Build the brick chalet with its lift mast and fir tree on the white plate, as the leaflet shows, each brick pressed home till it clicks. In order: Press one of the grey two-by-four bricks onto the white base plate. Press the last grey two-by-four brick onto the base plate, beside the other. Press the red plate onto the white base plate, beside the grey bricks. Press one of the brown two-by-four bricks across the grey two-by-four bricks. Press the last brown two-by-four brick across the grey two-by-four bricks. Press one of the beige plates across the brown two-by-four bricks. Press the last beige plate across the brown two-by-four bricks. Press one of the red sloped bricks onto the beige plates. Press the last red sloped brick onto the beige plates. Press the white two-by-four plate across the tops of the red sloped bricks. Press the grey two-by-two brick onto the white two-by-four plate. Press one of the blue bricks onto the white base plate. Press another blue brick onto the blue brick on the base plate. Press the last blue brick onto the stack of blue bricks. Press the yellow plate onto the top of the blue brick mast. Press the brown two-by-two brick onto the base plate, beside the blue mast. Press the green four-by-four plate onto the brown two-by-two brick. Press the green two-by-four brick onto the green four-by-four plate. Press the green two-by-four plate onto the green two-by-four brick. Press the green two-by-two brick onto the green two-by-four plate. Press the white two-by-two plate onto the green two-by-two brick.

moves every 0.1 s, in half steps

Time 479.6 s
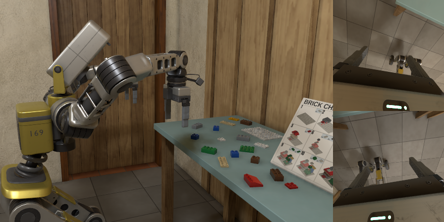C513 R509571512500600500547500412110e467523453 L450586677500600500547500412110e382550666

L500500500500500500460
L500504500500500500460
L500508500500500500460
L500508500500500500460
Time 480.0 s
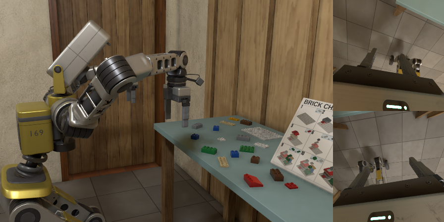C513 R509571512500600500547500412110e467523453 L450587677500600500547500412047e381550666

L500504500500500500466
L500502500
hold
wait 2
B501500499
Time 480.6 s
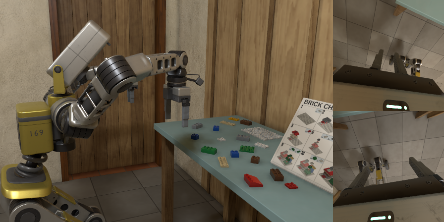C513 R509571512500600500547500412110e467523453 L450588677500600500547500412029e381551666

B509500496
B523500489
B538499482
B549499477
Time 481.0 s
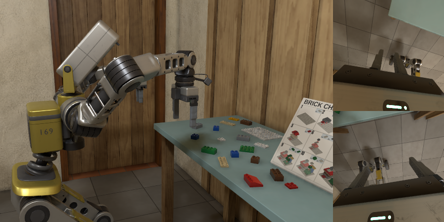C513 R519571512500600500543500410110e473523455 L467588680500600500543500410029e394551670

B555499474
B557499473
L502500499 B554499474
R499500498 B547499477
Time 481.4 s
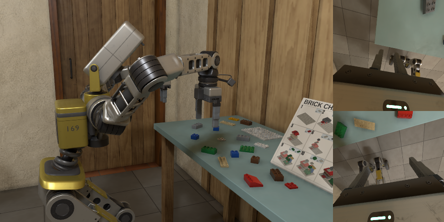C513 R539571513500600500536500407110e488523459 L500588684500600500536500407029e427551680

B536499482
R498498501 L496498501 B522499489
B509500496
B509500501
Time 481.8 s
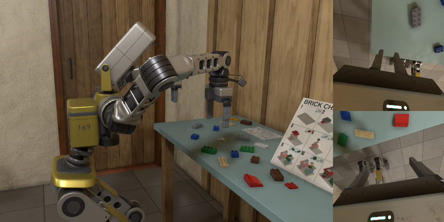C513 R545571512500600500533500406110e495523461 L512588685500600500533500406029e442551684

B521500504
B536500507
R504504500 L504504500 B548500508
B556500509
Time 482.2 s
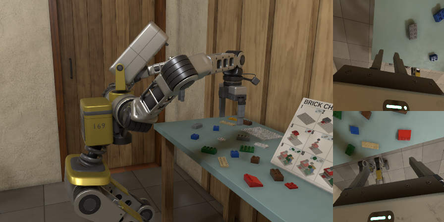C513 R562571520500600500535500406110e510523466 L525588692500600500535500406029e453551689

B558501509
B555501509
B548501508
B537500507
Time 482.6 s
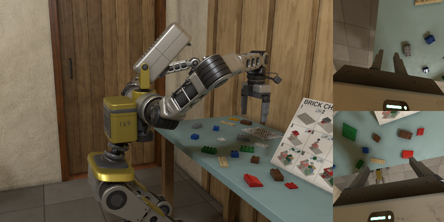C513 R585571532500600500538500407110e535523477 L544588703500600500538500407029e472551698

B523500504
B509500501
hold
hold
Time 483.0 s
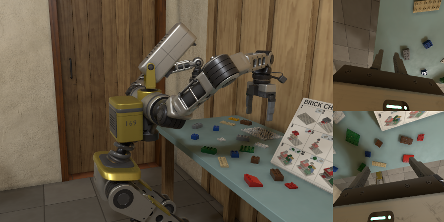C513 R589571534500600500538500408110e542523480 L547588705500600500538500408029e477551700

hold
hold
hold
L498512484500494500500
L498528465500486500500
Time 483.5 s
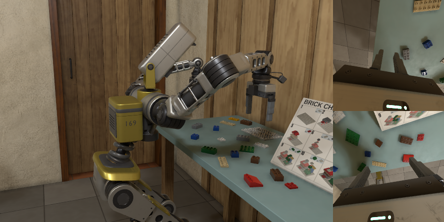C513 R589571534500600500538500408110e541523480 L546589703500600500540500408029e476551700

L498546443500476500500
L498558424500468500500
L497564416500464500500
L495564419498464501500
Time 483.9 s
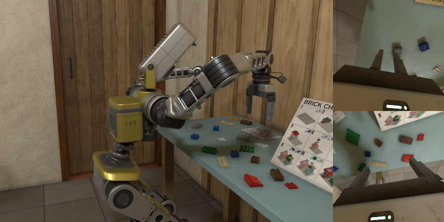C513 R589571534500600500538500408110e542523480 L546601688500600501559501419029e476554701

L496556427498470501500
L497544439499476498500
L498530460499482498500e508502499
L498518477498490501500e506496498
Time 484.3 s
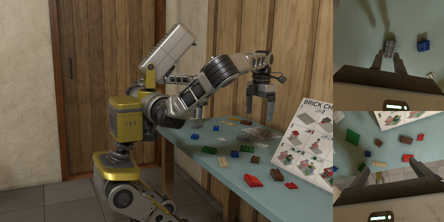C513 R589571534500600500538500408110e542523480 L545611675500600500574500432029e478556701

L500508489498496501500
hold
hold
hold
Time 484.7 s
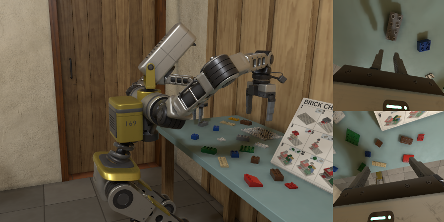C513 R589571534500600500538500408110e542523480 L545612673500600500575500434029e478556701

hold
hold
L512500515
L526500531
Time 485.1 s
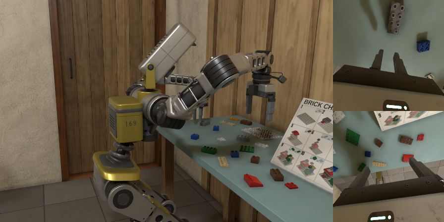C513 R589571534500600500538500408110e541523480 L546612675500600500575500434029e479556701

L537502544
L541502547502498499500
L531500538
L519498523
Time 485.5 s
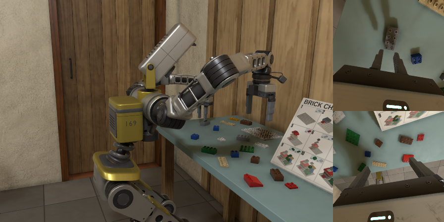C513 R589571534500600500538500408110e541523480 L554612684500600500575500434029e483556700

L510500509
L503502503
hold
hold
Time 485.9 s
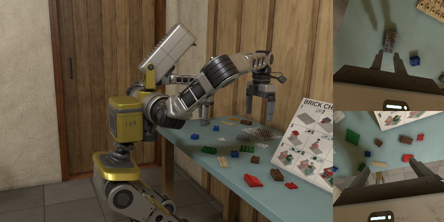C513 R589571534500600500538500408110e542523480 L555612685500600500575500434029e484557699

hold
L508498510501498502500
L518498519
L517500517500498500500
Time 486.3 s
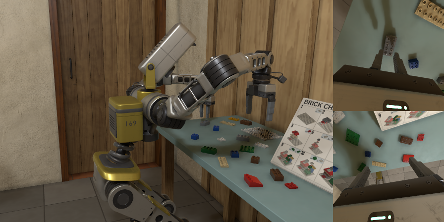C513 R589571534500600500538500408110e542523480 L558612688499600500576501435029e486556699

L511500513
L507500508500498500500
L503500503
hold
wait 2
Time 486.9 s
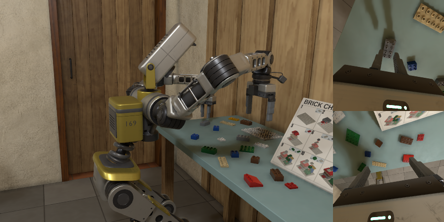C513 R589571534500600500538500408110e542523480 L559612689499600500577501436029e487557698

L500510500
L500520500
L500528500499500498500
L500528500
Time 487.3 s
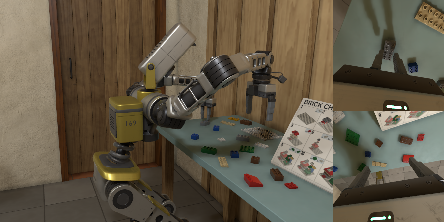C513 R589571534500600500538500408110e542523480 L559616689500600500577500436029e487558699

L500522500
L500514500500500500471
hold
hold
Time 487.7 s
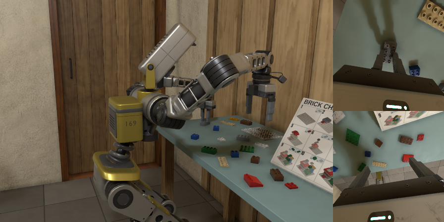C513 R589571534500600500538500408110e542523480 L559619689500600500577500436025e487559699

hold
L500500500
L497486499498498501500
L488470502500492500500
L457464512500476500500e455480510
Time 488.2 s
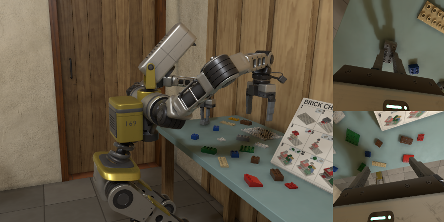C513 R589571534500600500538500408110e542523480 L558616689500600500579500438025e486558699

L429466520500460500500e425488517
L413470524498452501500e413502517
L410474523499450503500
L422478520501456502500
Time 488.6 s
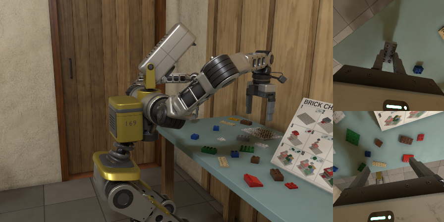C513 R589571534500600500538500408110e542523480 L540609694500600500595499468025e468558703

L436482517500464500500
L457488512500476500500
L475492507501486502500
L488498502
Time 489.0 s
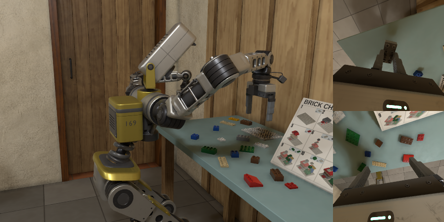C513 R589571534500600500538500408110e542523480 L530606697500600500599500488025e458560703

hold
hold
hold
R500496500 L500496500
R500486500e500486500 L500486500e498484501
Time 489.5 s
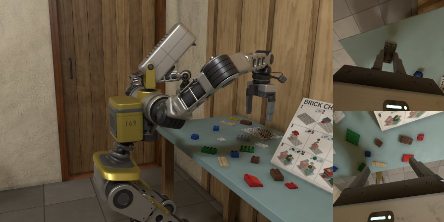C513 R589571534500600500538500408110e541523480 L529606697500600500599500488025e458560703

R500472500e500470500 L500472500e498468501
R500462500e500460500 L500460500e500460500
R500452500e499458503 L500452500e500458500
R500452500e499458503 L500452500e500460500
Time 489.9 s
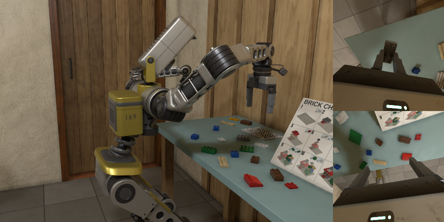C513 R589563534500600500538500408110e541515480 L529597697500600500599500488025e458552703

R500458500e500460500 L500458500e500460500
R500458500e500460500 L500460500e500460500
R500460500e500460500 L500460500e500460500
R500462500e500460500 L500462500e500460500
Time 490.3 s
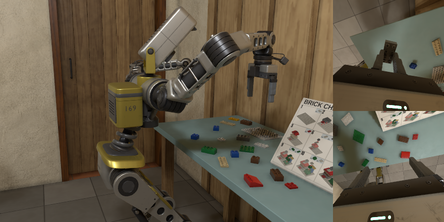C513 R589553534500600500538500408110e541506480 L529588697500600500599500488025e458543703

R500462500e500460500 L500462500e500460500
R500462500e500462500 L502462499e500460500
R500462500e500462500 L500462500e500462500
R500464500e502462499 L500464500e498464501
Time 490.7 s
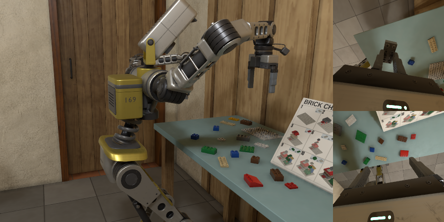C513 R589544534500600500538500408110e541497480 L529579697500600500599500488025e458534703

R500472500e503464497 L500470500e498462501
R500484500e501476497 L500484500e498474501
hold
hold
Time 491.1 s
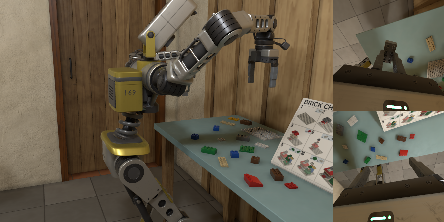C513 R589540534500600500538500408110e542492480 L529575697500600500599500488025e458529703

hold
hold
hold
B499500498
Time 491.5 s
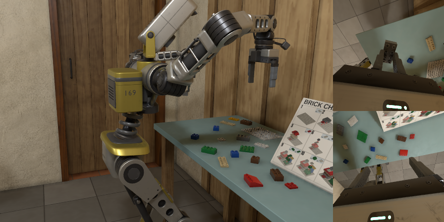C513 R589540534500600500538500408110e542492480 L529575697500600500599500488025e458529703

B499500493
L500498500 B500500485
B500500476
R501500497 L502500499 B500500468
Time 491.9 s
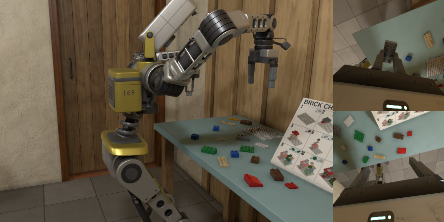C513 R586540528500600500533500406110e537492477 L536575694500600500598500482025e463529703

B500500460
R499500498 B500500453
L502500499 B500500447
B500500442
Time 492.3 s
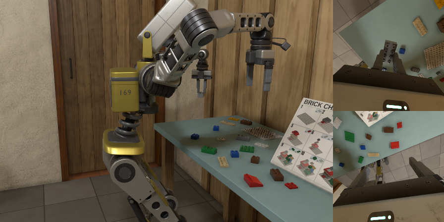C513 R578540511500600500518500402110e523492469 L554575682500600500595500468025e482529703

B500500436
B500500431
R499500498 B500500427
B500500424
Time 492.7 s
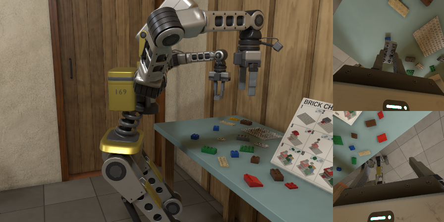C513 R562540489500600500496500400110e500492460 L576575662500600500585500448025e509529698

L501498497 B500500422
B500500420
L500500500 B500500419
B500500419
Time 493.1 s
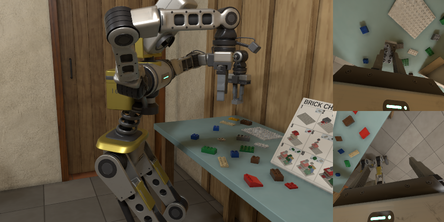C513 R538540469500600500472500404110e471492457 L595575634500600500570500428025e539528685

B500500420
B500500422
B500500425
B500500429
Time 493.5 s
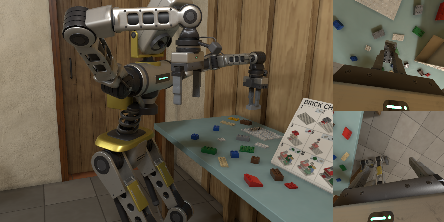C513 R512540457500600500450500413110e443492461 L606575603500600500551500414025e565528666

B500500433
B500500437
B500500442
R501500502 L500500500498500501500 B500500449
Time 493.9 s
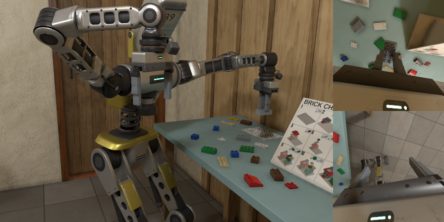C513 R489540451500600500434500425110e422492469 L609575577500600500534500406025e581528646

L501500502 B500500456
B500500463
B500500470
R502500499 B500500478
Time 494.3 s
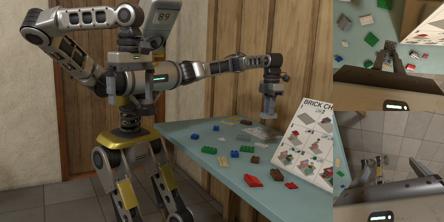C513 R476540451500600500427500432110e410492476 L609575563500600500523500403025e589529633

L499500503 B500500486
hold
hold
hold
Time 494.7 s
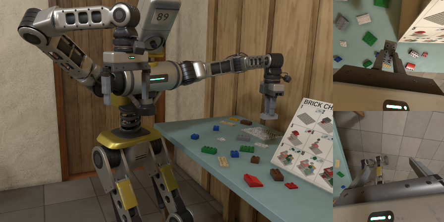C513 R475540450500600500426500433110e408492477 L608575561500600500522500402025e590529630

hold
hold
L506506515500490500500
L512514534500478500500
L522526558500462500500
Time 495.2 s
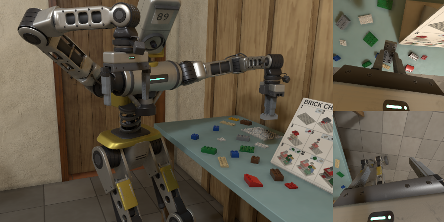C513 R475540450500600500426500433110e408492477 L610576565500600500530500404025e589530633

L530534576500450500500
L533536584500444500500
L533536584502444499500
L533536584502444499500
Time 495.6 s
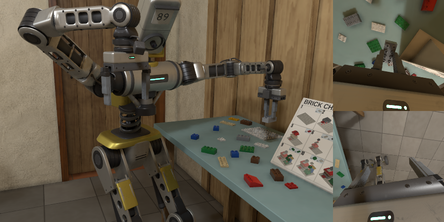C513 R475540450500600500426500433110e408492477 L617584582500600499565500424025e582537645

L534536586500444500500
L532536586500444500500
L531536584500442500500
L533536584502442499500e471518526
